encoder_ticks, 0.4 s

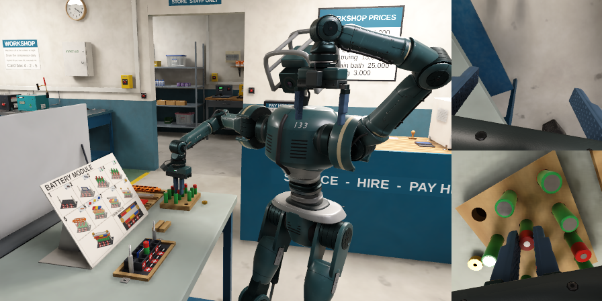R joints 92 113 -113 119 -102 72 -12, 231 -503 63, 0 -1 -100, 34 -94 1, 17. L joints -8 138 44 99 -36 104 -141, 330 255 494, 0 0 -100, 0 100 0, 110. Torso joints 454. Base. Camera 1078 711 610, -67 -71 -23, -73 68 1
3098,3333,760,3402,890,2868,1916,17,1956,3619,2544,3172,1634,3228,442,110,454,0,0,2048

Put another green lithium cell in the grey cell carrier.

3134,3359,883,3442,952,3015,1912,0,1955,3619,2543,3174,1634,3226,442,110,455,0,0,2048
